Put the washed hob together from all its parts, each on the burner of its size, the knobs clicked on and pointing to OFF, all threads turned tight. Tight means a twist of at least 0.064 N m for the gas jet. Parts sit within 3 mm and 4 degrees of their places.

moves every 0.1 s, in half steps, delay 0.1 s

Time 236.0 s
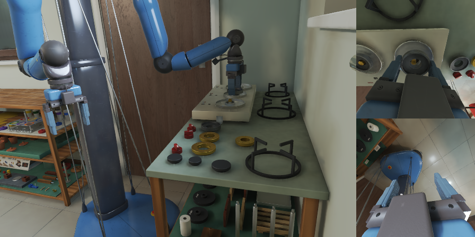C519 R405565439500600500427500432094e354518499 L555568530500600500449500414070e478529536

hold
hold
hold
L495506504
L486514508
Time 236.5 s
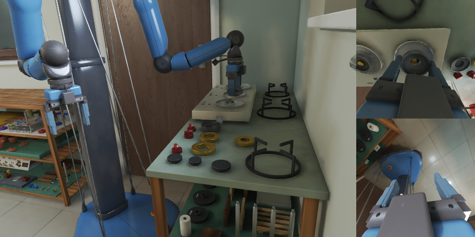C519 R405565439500600500427500432094e354518499 L555568530500600500449500414070e478529536

L479520513
L478522514
L483520510
L492516506
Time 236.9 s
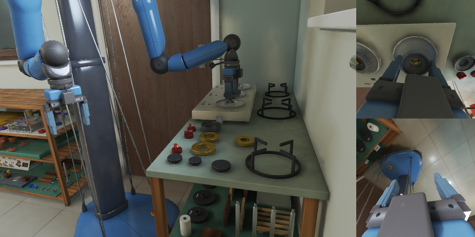C519 R405565439500600500427500432094e354518499 L551573532500600500449500414070e473530537

L497514502
L500512500
L500512500
L499510498
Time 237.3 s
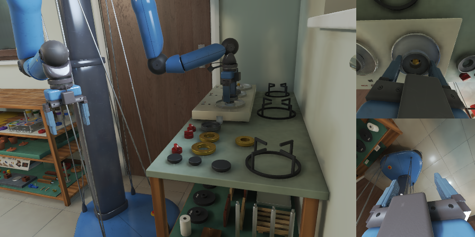C519 R405565439500600500427500432094e354518499 L550576533500600500449500414070e471530537

hold
L500500500
hold
hold
L500502500
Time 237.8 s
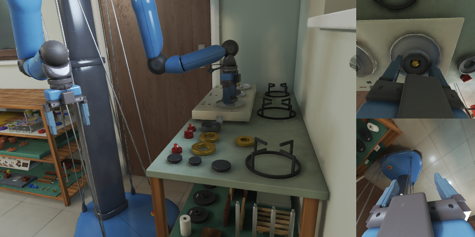C519 R405565439500600500427500432094e354518499 L550578533500600500449500414070e471530537

L500506500
L500508500
L500508500500500500511
hold
